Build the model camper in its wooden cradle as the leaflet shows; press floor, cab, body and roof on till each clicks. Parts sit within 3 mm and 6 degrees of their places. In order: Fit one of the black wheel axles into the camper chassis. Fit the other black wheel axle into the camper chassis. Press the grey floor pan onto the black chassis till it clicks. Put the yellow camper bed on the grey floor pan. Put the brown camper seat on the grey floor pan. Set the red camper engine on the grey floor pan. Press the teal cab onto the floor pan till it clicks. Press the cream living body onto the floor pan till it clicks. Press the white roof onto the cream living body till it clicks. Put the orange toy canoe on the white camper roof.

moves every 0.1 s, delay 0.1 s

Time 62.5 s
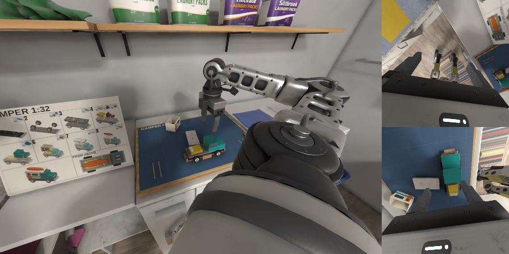C536 R515577364500600500548500412074e578535332 L398534263500600500553500585110e411487192 E442536

R457515543500477500500
R458520543500477500500
R458520544501478500500
R458520544501478501500
R459521543501477501500
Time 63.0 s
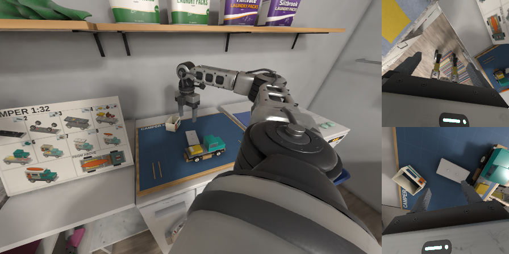C536 R492586388500600499580499440074e551534348 L398534263500600500553500585110e411487192 E442536

R461521541501478500500
R464520538501481500500
R472518530501485500500
R482517520502490500500
R491511511502495500500
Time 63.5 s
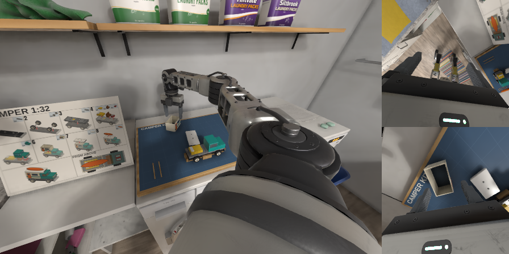C536 R475596405500600499595500468074e522538351 L398534263500600500553500585110e411487192 E442536

hold
hold
hold
R500501501500500500500
R500502500
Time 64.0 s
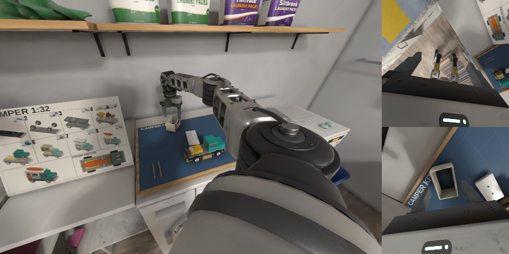C536 R474597406500600500595500470074e520538351 L398534263500600500553500585110e411487192 E442536

R500512500500499500500
R500523500
R500525500
R500521500
R500514500
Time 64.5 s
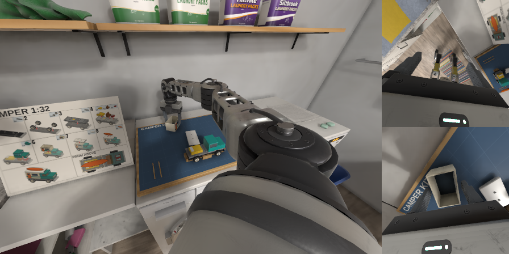C536 R474607406500600500596500471074e519542351 L398534263500600500553500585110e411487192 E442536

R500506500500499500472
hold
R500500500
hold
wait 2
R505493490500505500500
